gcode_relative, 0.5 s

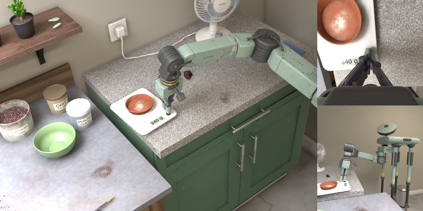R 702 367 40, 20 0 -98, -4 -100 0, 0. Camera -299 999 1089, 65 -38 -66, -57 -82 -8

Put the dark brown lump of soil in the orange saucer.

G91 G1 X27.9 Y-43.0 Z41.6 A-0.1 B-0.3 C-0.5 S39.4
